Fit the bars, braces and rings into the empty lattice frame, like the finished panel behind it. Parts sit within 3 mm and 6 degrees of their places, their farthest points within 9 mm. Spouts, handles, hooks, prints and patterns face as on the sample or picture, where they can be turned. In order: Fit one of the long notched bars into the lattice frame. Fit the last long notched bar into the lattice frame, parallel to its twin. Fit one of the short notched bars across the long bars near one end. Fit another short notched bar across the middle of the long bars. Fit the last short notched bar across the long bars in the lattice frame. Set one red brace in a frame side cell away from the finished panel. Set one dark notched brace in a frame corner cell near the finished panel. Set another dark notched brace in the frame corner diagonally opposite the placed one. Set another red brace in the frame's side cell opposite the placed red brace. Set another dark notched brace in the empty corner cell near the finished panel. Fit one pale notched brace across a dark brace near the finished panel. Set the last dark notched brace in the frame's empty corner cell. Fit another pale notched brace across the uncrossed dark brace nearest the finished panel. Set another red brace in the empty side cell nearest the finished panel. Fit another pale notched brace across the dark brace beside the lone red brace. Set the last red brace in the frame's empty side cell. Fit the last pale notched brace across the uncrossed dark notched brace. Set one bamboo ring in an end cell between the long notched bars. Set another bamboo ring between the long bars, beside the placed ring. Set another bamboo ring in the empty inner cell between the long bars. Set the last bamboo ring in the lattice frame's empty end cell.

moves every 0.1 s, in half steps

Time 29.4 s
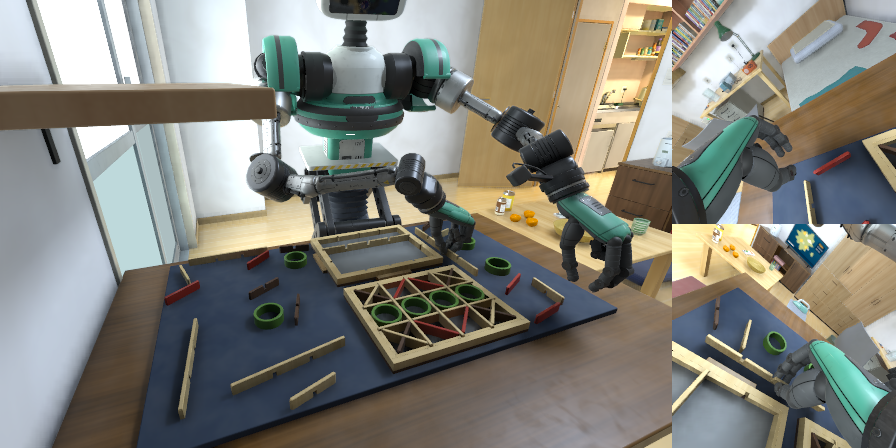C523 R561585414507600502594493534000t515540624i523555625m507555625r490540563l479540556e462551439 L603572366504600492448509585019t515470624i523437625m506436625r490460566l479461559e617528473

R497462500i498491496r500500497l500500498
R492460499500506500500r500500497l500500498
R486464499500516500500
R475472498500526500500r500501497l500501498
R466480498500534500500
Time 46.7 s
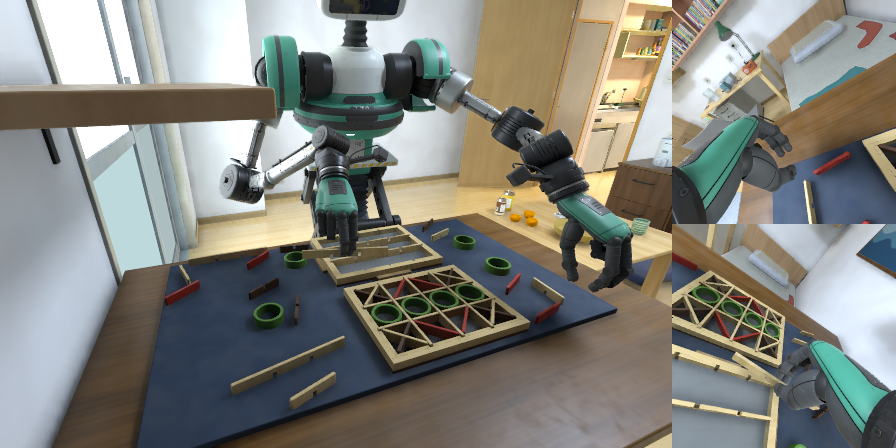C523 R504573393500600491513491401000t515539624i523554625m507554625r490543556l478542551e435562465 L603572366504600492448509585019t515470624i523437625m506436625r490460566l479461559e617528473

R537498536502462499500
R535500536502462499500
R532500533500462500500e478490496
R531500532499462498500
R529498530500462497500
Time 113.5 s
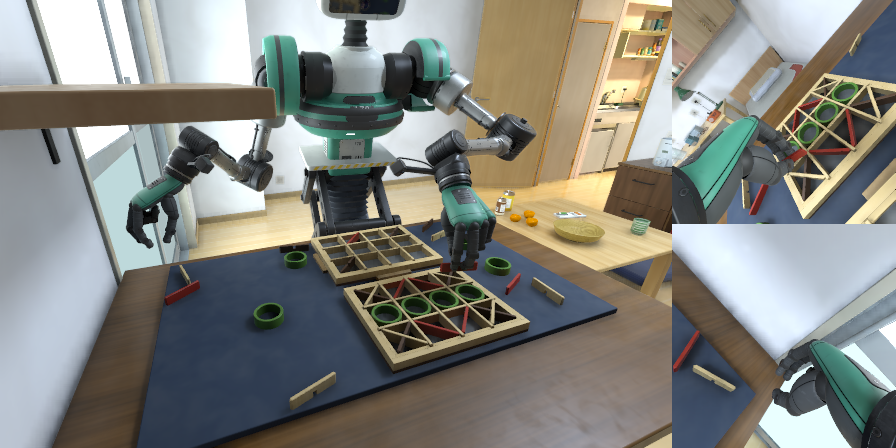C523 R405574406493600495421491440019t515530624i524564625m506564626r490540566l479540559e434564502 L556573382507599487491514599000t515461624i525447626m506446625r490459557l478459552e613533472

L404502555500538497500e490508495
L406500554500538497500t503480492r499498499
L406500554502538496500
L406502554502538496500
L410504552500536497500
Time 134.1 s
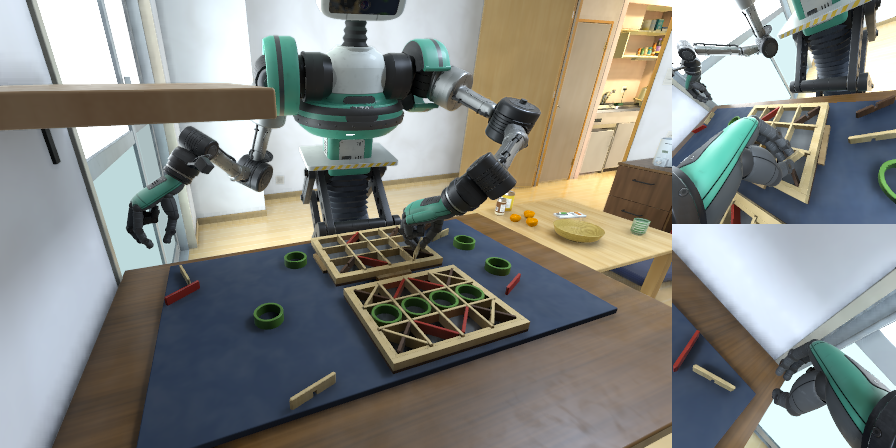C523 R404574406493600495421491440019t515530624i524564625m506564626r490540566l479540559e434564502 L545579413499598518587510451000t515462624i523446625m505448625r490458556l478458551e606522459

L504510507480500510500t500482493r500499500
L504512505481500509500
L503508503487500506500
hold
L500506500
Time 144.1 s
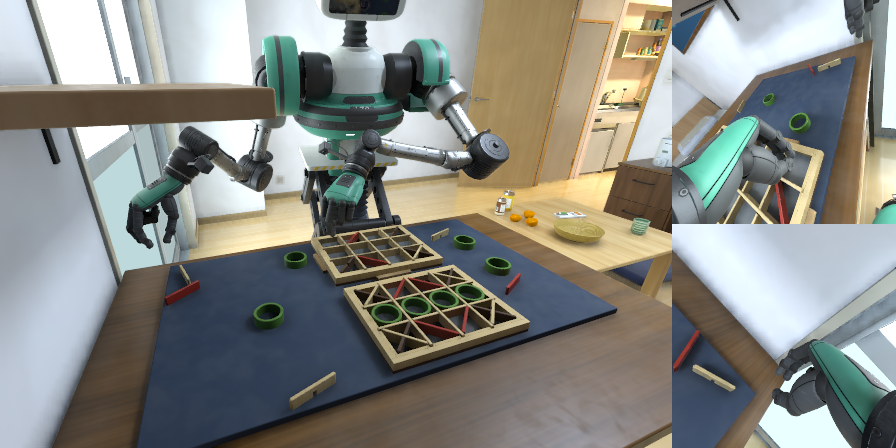C523 R405574406493600495421491440019t515530624i524564625m506564626r490540566l479540559e434564502 L496577424485599493541513590000t515458623i524449625m506449624r490458560l479460554e597545470

Lr500500501
B499499501
B494496508
B486489522
B476481537
B470476547
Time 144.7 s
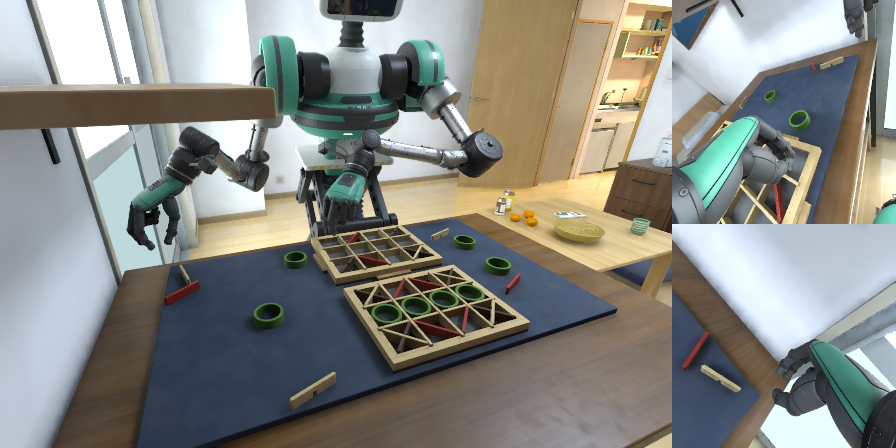C523 R406574404493600495423491436019t515530624i524564625m506564626r490540566l479540559e430564501 L497577427485599493538512592000t515458623i524449625m506449624r490458561l479460555e594545479

B467474550
B469475547
B475480539
B484487526
hold
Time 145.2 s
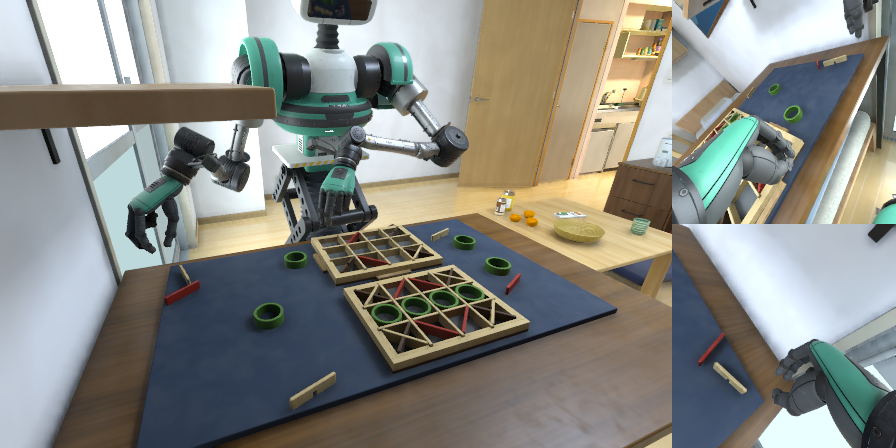C523 R408574401494600493435491425019t515530624i524564625m506564626r490540566l479540559e417564500 L494577438487599490522513597000t515458623i524449625m506449624r490458561l479460555e583545504

hold
B500500500
Lt500501501i500498501m500501500
Lt499512503i501484504m499507491
Lt499532504i498467504m498513475r500501502l500500501
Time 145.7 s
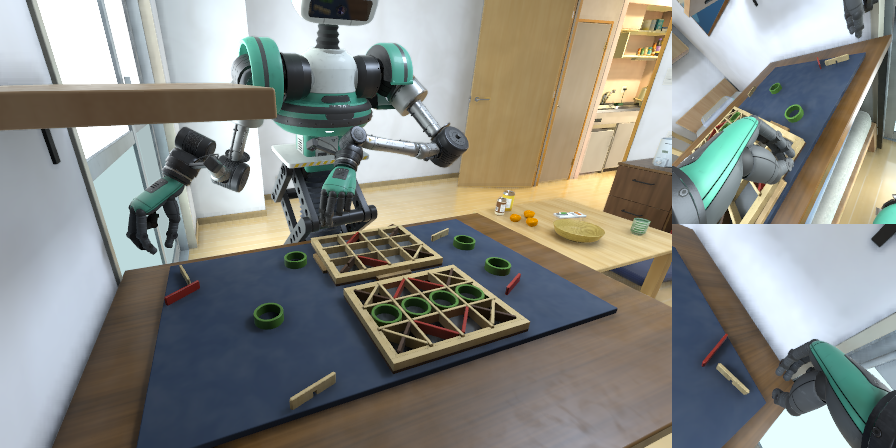C523 R408574400494600493435491424019t515530624i524564625m506564626r490540566l479540559e417564500 L494577438487599490521513597000t516461624i524445627m506451622r490458561l479460555e583545504

Lt499537502i493454499m499509460r500502503l500500502
Lt501538498i492463496m500502464r500501505l500500503
Lt501527496i494478495r500501503
Lt500517496i496491497m501498492r500500502
Lt500508498m501498497l500500501
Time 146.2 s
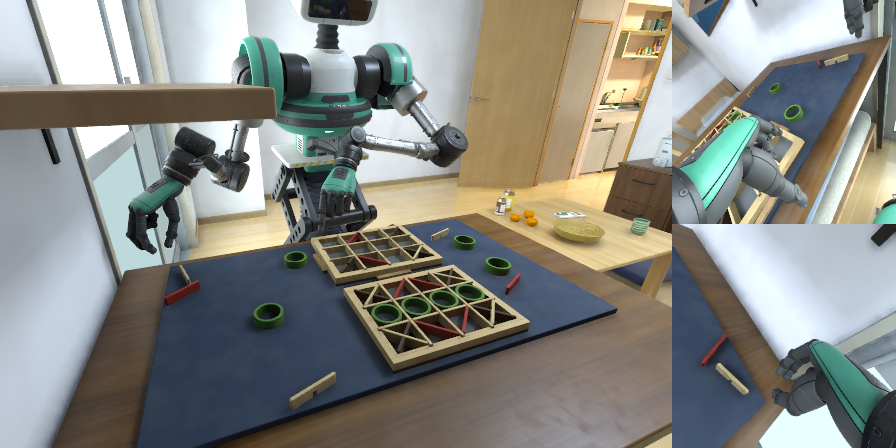C523 R408574400494600493435491424019t515530624i524564625m506564626r490540566l479540559e417564500 L494577438487599490521513597067t515509624i516396625m505459578r490460565l479460558e583545504

Li499498499m501498497
Lt500498501i500501500l500501502
L507494499500496500500t500489501i500506501
L517484498502492499500t500489501i500510501
L530484498502486499500t500487501i500509500
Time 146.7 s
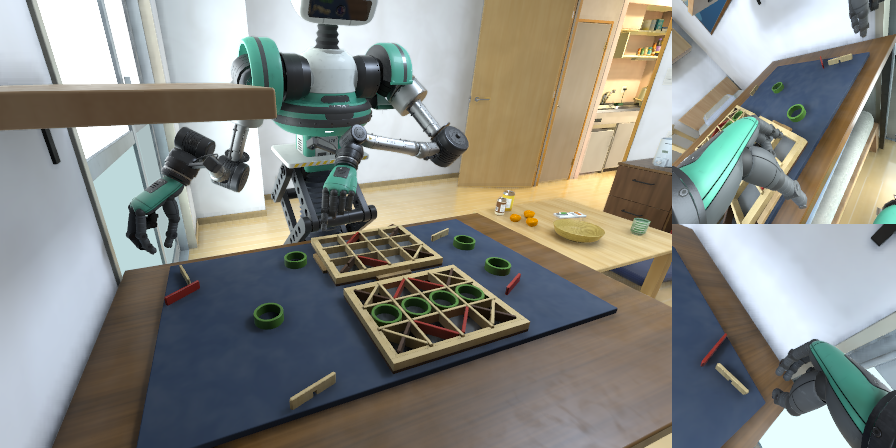C523 R408574400494600493435491424019t515530624i524564625m506564626r490540566l479540559e417564500 L496576438487599490518512598060t515505624i515403626m506457575r490460566l478461560e583544504

L543492497502480499500
L550498499503476497500i500508491
L549500502502474496500t500499497i500510485
L549500505502474496500t500496493i501511483
L548500506503474497500t500491486i501509489
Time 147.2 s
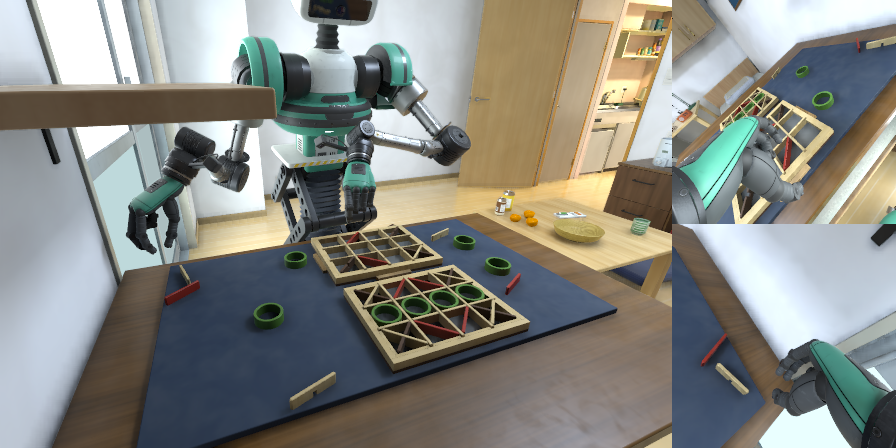C523 R408574400494600493435491424019t515530624i524564625m506564626r490540566l479540559e417564500 L507575438491599489500511599043t515496624i515419615m506457575r490460566l478461560e586545509

L545498508505474496500t500490484i501510496e512496511
L545500511505474496500t501490487i501508499e511496509
L544500514503474497500t501489494
L541500517504474499500t500493499i500501500
L538500519504474499500t500499500i501504499m500500499l500500499
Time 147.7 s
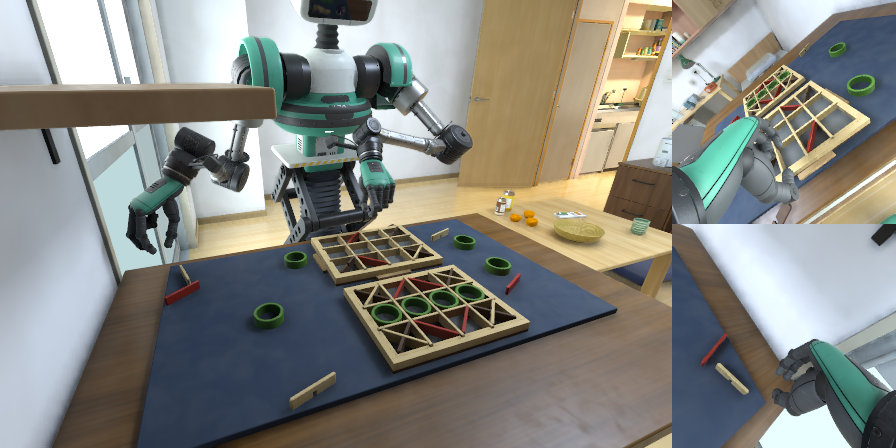C523 R408574400494600493435491424019t515530624i524564625m506564626r490540566l479540559e417564500 L521575442495600491473507596020t516478607i517430608m506457575r490460566l478461560e589545513

L538500522503474497500i500501500l501500500
L538500525505474496500t501499499
L535500528506474498500t501497499
L535502531504476499500t500496499i500504499m500500499r500500499l500500499
L533510535504476499500t500498500i500499500m500500501r500500501l499500500e510500520
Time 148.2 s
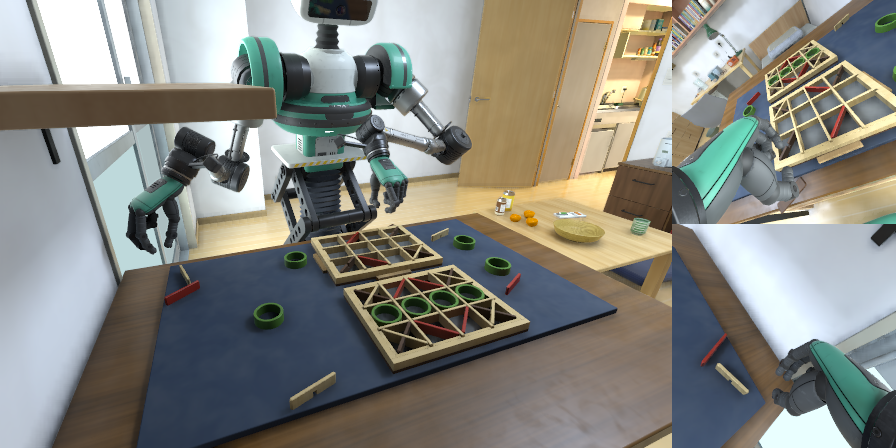C523 R408574400494600493435491424019t515530624i524564625m506564626r490540566l479540559e417564500 L530575448498600494453504588018t517477606i517432607m506457574r490460566l479461560e590546518

L532516536504474499500i500499500m500500501
L530520537504474499500r500500501l500500501
L527522540504474499500
L526524544504474499500
L522524540504478499500
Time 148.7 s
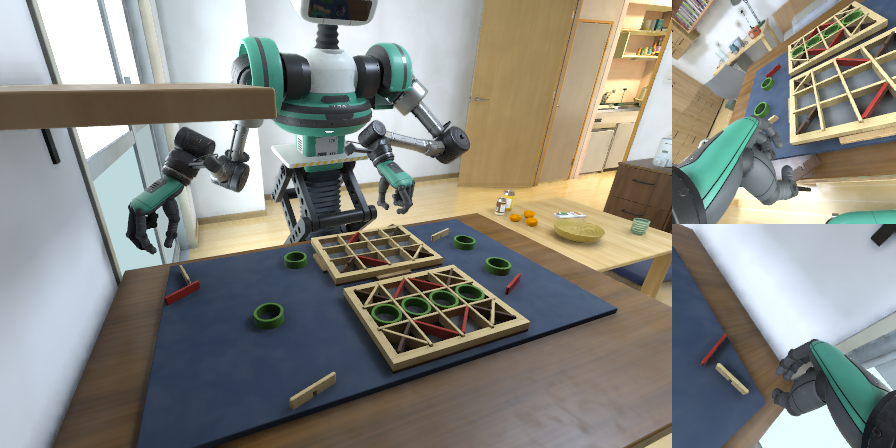C523 R408574400494600493435491424019t515530624i524564625m506564626r490540566l479540559e417564500 L538580459499600497432502573016t517475606i517431607m506457575r490460566l479461560e592548526

L516522531504484499500
L510516518502490499500
L504508507
hold
hold
L500500500
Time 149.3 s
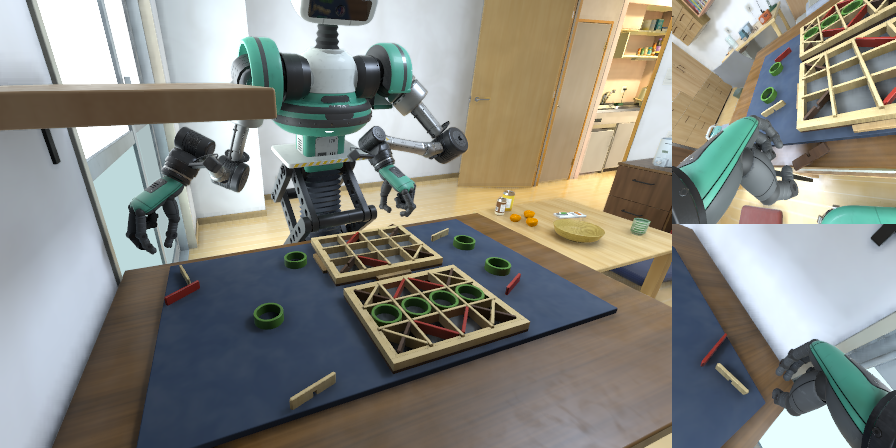C523 R408574400494600493435491424019t515530624i524564625m506564626r490540566l479540559e417564500 L541584464500600499426501567016t517475606i517431607m506457575r490460566l479461560e592548530

L496510501501502502500
L491522502
L494530502500502500500
L498530501e501498504
L500528500
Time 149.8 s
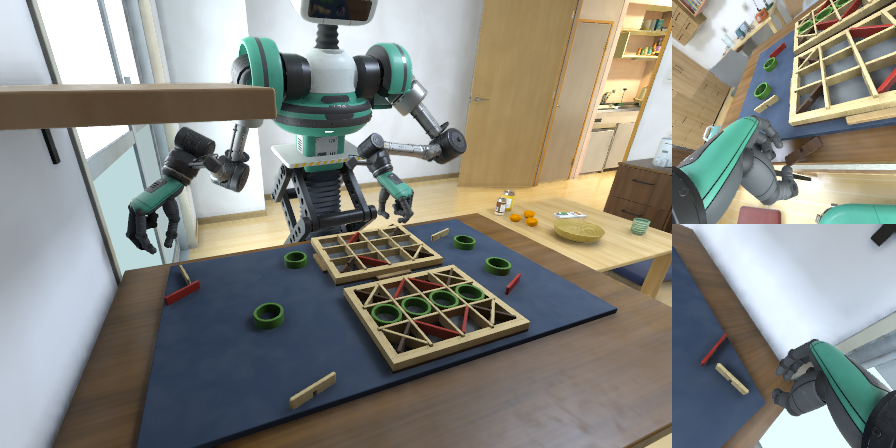C523 R408574400494600493435491424019t515530624i524564625m506564626r490540566l479540559e417564500 L540590464500600499427500568016t517475606i517431607m506457575r490460566l479461560e592549531

L502522499
L500516500
L500512503
L500512503
Li500500501
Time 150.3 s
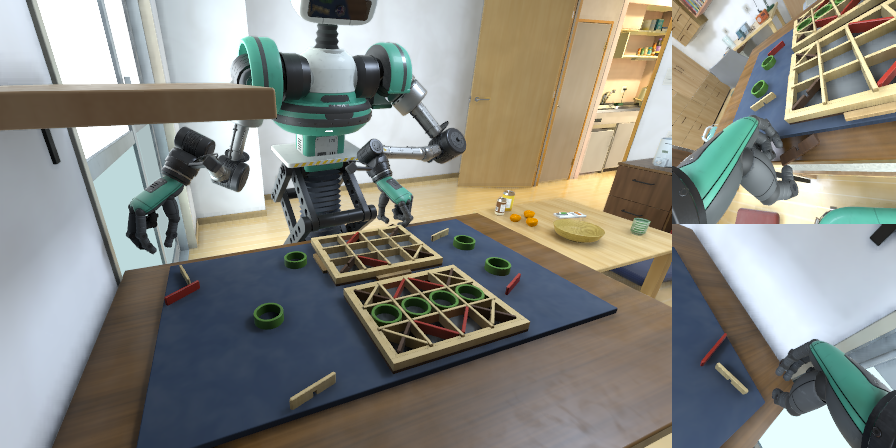C523 R408574401494600493435491424019t515530624i524564625m506564626r490540566l479540559e417564500 L540592464500600498427502568017t517475606i517431607m506457575r490460566l479461560e591549531

hold
Li500500502
Lt500497500i500501502
L500504500499500496500t500498500i500500501m500500499
L500498500494500490500t500495499i500504499m500500498r500499498l500500498
L500500500489500488500t501492497i502508497m500500497r500500497l501500497
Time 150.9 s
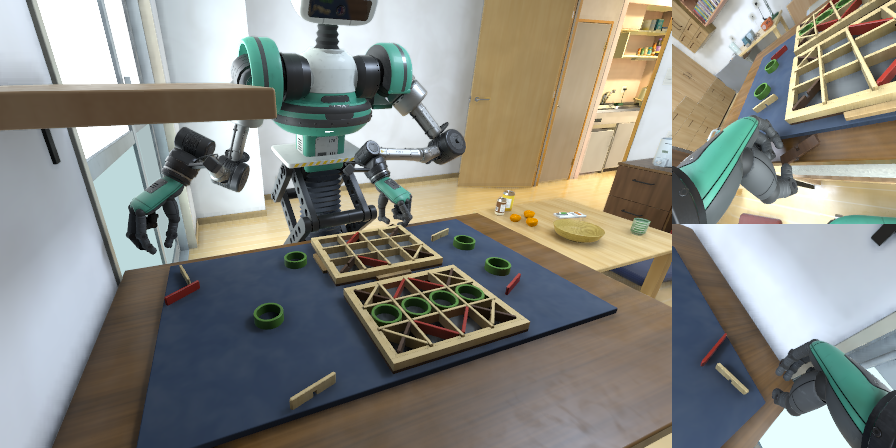C523 R408574400494600493435491424019t515530624i524564625m506564626r490540566l479540559e417564500 L540592464505600495427507568014t517473606i517432608m506457574r490460566l479461560e591550531

L498502501488500489500t501489496i502510496m500500497r500500497
L498506504493500492500t501491497i501508497m500500497r500500497l501499497
L497506503497500497500t500505502i499496502m500500502r500500502l500500502
L497506503m500500502r500500502l500500502
L497504503i499494503l500501502
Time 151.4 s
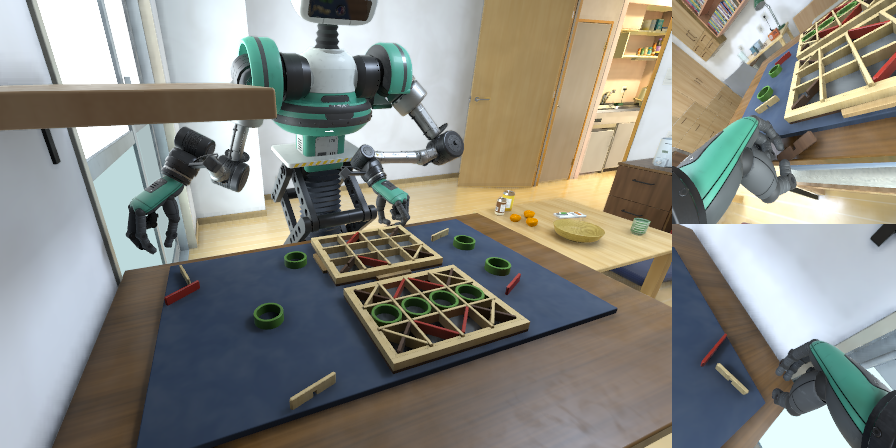C523 R408574400494600493435491424019t515530624i524564625m506564626r490540566l479540559e417564500 L540593464510599489428515568006t518467604i518437606m506457573r490460565l479461558e590551531

L498506504t499506503m500500502r500500501l500500501
Lt500502501l500500501
L498500501
hold
hold
L500500500
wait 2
L500502500t500497500i500503500
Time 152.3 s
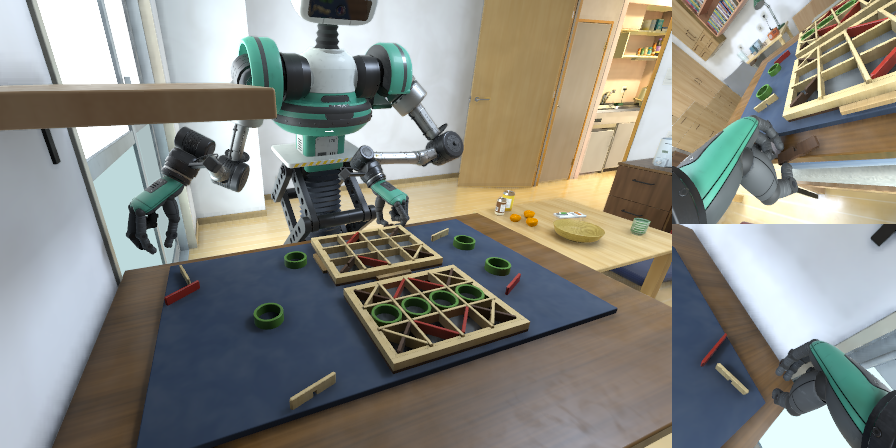C523 R408574400494600493435491424019t515530624i524564625m506564626r490540566l479540559e417564500 L539594465510599489428515568012t518472606i518435608m506457574r490460566l479461559e589551531

Lt500495500i500505500
hold
Lt500497500i501505501
Lt500501500i500500501
Lt500500499i500502499m500500499r500500499l500500499
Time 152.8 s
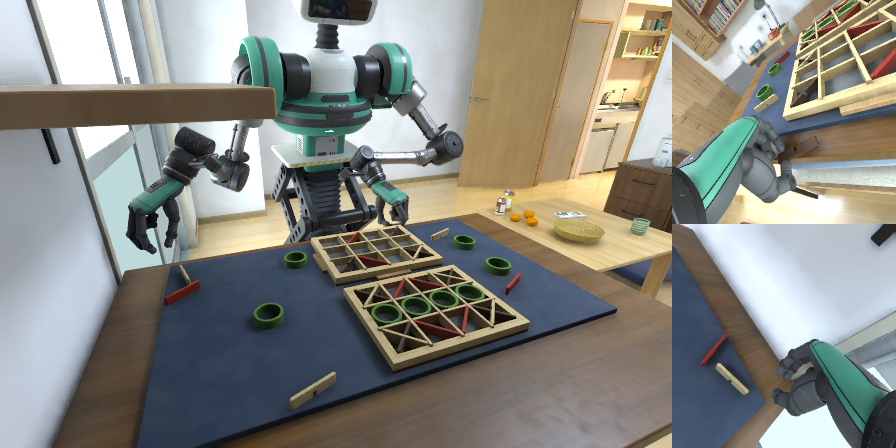C523 R408574400494600493435491424019t515530624i524564625m506564626r490540566l479540559e417564500 L539594464510599489428515567006t518468607i518439608m506457574r490460566l479461559e589551531

Lt500499498i500503498m500500497r500500497l500500497
hold
Lt500497499i500504499m500500497r500500497
Lm500500497r500500497l501499498
Lm500500497l501499498
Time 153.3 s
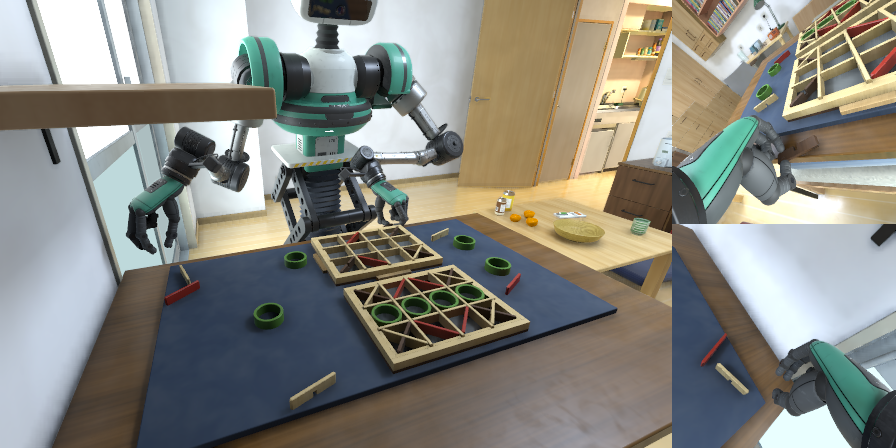C523 R408574400494600493435491424019t515530624i524564625m506564626r490540566l479540559e417564500 L539594465510599489428515568005t518468606i518439607m506457570r491460562l479461556e589551531

Lt500497499m500500497r500500497l501499498
Lm500500497l500500498
hold
L500498500m500499498r499499498l500499498
L500496500
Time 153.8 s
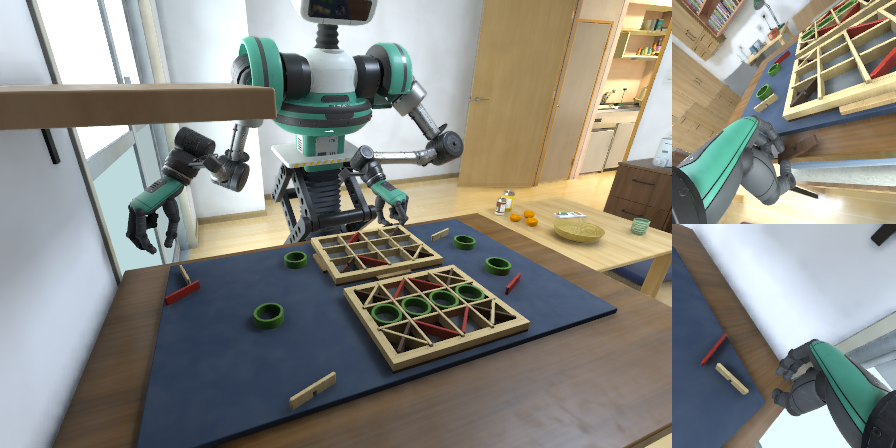C523 R408574400494600493435491424019t515530624i524564625m506564626r490540566l479540559e417564500 L539594465510599489428515568004t518467606i518439608m507456566r490460558l479459553e589551531

L502492499
L503490497
L503486495i501505498m500500499r500498499
L502482490
L504478483
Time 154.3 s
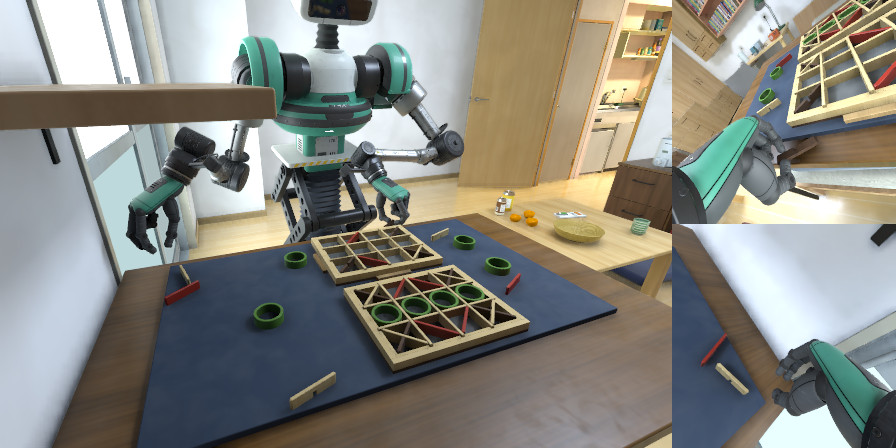C523 R408574400494600493435491424019t515530624i524564625m506564626r490540566l479540559e417564500 L540591463510599489428515568004t518467605i518440608m507456565r490458557l479459552e589551530

L508474479e507492481
L508468482e507490481
L507464483
L507466475
L512472465t500497500i500503499
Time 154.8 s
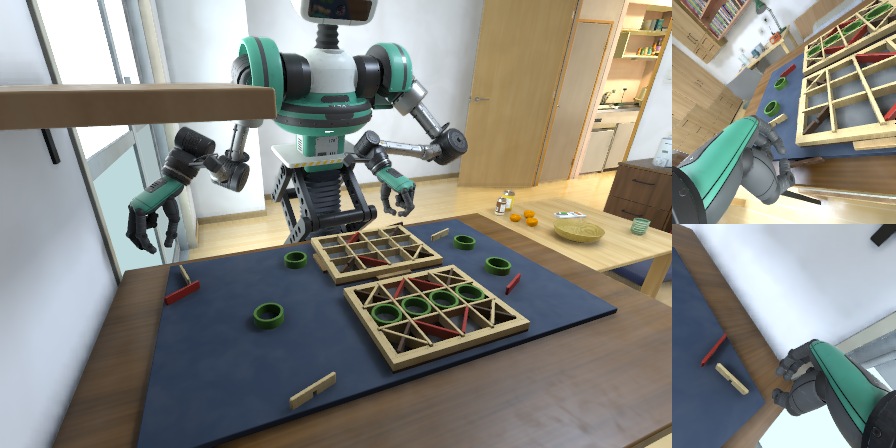C523 R408574400494600493435491424019t515530624i524564625m506564626r490540566l479540559e417564500 L542582457510599489428515568000t518465605i519444606m507456565r490458557l479459552e590549526

L509484474
Lt500498502i500502502m500501510r500502509l500502507
Lt500497501i500503502
Li500503501
Lt500496500i501503500
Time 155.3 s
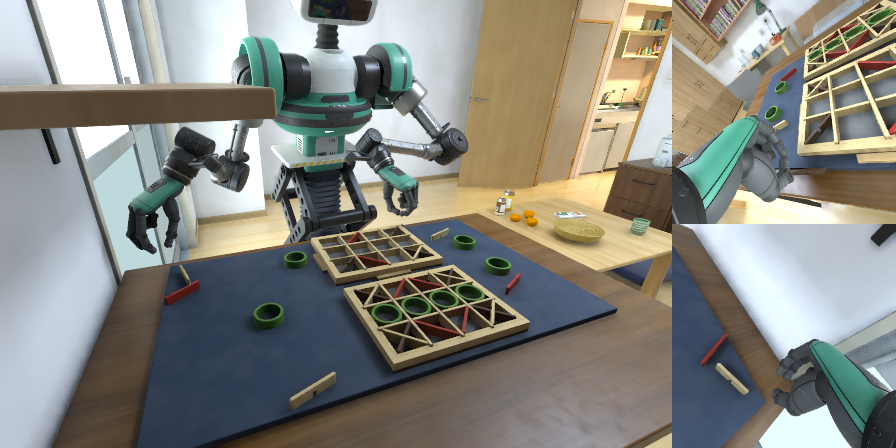C523 R408574400494600493435491424019t515530624i524564625m506564626r490540566l479540559e417564500 L543581455510599489428515568000t518461606i519447608m507457574r490460566l478461559e590548524

L500494500t500496500i500502500
L500486500t500496500
L500476500t500499499i500503499m500500499
L500470500t500498498i501504497m500500497r500500498l501500498
L500476500r500500497
